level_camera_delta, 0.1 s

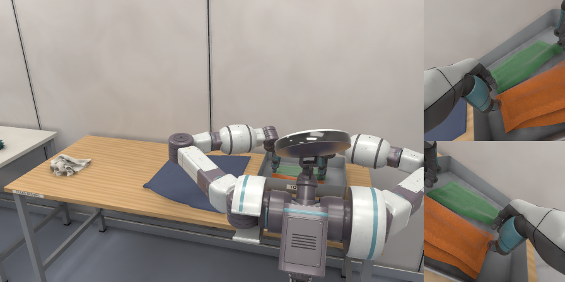R 547 919 1686, 0 100 -1, 28 1 96, 34, tips 21 31 153, 30 85 154, 5 85 154. L 322 918 1764, 1 100 0, -28 0 -96, 33, tips 22 -31 153, 30 -84 155, 6 -85 155. Base. Camera 1799, -1 40 92, 100 2 0

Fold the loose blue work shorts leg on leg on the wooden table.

R505471498500500500499t500500500i500500500m500500500 L496470500500500500501t500500500i500500500m500500500 B500500500
